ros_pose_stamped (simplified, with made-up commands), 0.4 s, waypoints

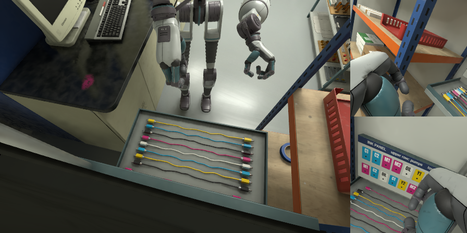R 619 -58 1119, 11 22 -97, 99 -14 7, 6, tips 24 39 133, 27 77 135, 8 54 93. L 425 256 897, 76 -31 -57, -44 -89 -11, 6, tips 24 -39 133, 27 -77 135, 8 -55 93. Base. Camera 967 -22 1539, -46 -10 -88, -7 99 -7
right_pose: {position: {x: 0.6187, y: -0.0579, z: 1.1189}, orientation: {x: -0.747, y: -0.653, z: -0.114, w: 0.050}}
right_gripper: {position: 0.0061}
right_thumb: {thumb_x: 0.0244, thumb_y: 0.0393, thumb_z: 0.1331}
right_index: {index_x: 0.0266, index_y: 0.0772, index_z: 0.1350}
right_middle: {middle_x: 0.0085, middle_y: 0.0544, middle_z: 0.0930}
left_pose: {position: {x: 0.4253, y: 0.2558, z: 0.8965}, orientation: {x: 0.857, y: -0.227, z: 0.459, w: 0.058}}
left_gripper: {position: 0.0060}
left_thumb: {thumb_x: 0.0245, thumb_y: -0.0393, thumb_z: 0.1332}
left_index: {index_x: 0.0266, index_y: -0.0769, index_z: 0.1351}
left_middle: {middle_x: 0.0085, middle_y: -0.0546, middle_z: 0.0930}
base: {forward: 0.0000, left: 0.0000, turn_left: 0.000}

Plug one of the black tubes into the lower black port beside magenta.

right_pose: {position: {x: 0.6195, y: -0.0574, z: 1.1181}, orientation: {x: -0.748, y: -0.652, z: -0.114, w: 0.050}}
right_gripper: {position: 0.0064}
right_thumb: {thumb_x: 0.0243, thumb_y: 0.0397, thumb_z: 0.1332}
right_index: {index_x: 0.0265, index_y: 0.0774, index_z: 0.1351}
right_middle: {middle_x: 0.0084, middle_y: 0.0548, middle_z: 0.0930}
left_pose: {position: {x: 0.4260, y: 0.2564, z: 0.8961}, orientation: {x: 0.857, y: -0.228, z: 0.458, w: 0.059}}
left_gripper: {position: 0.0062}
left_thumb: {thumb_x: 0.0244, thumb_y: -0.0392, thumb_z: 0.1332}
left_index: {index_x: 0.0265, index_y: -0.0771, index_z: 0.1352}
left_middle: {middle_x: 0.0084, middle_y: -0.0546, middle_z: 0.0934}
base: {forward: -0.0214, left: 0.0635, turn_left: -0.209}
